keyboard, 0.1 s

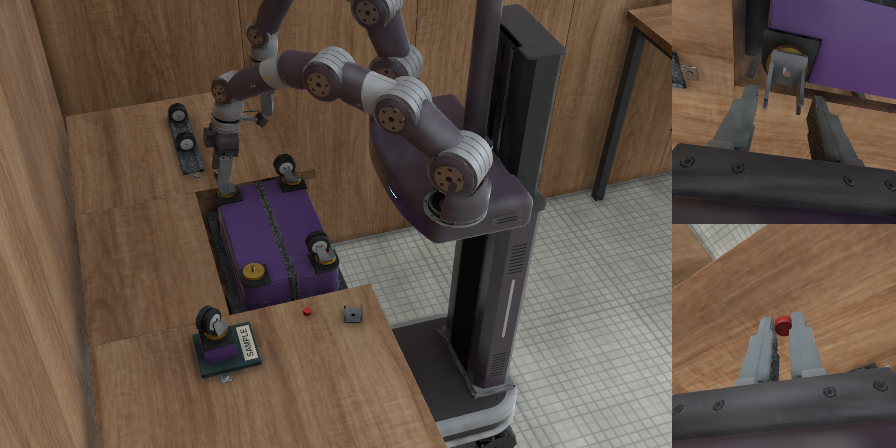R -189 1174 1801, -1 100 1, -1 1 -100, 16. L -282 1172 1531, -18 98 -5, 30 0 -96, 49. Base. Camera 1273, -1 66 75, 100 1 0

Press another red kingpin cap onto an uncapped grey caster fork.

R> a7 r5 s22 e6 x16 L> d4 r3 s12 q2 z5
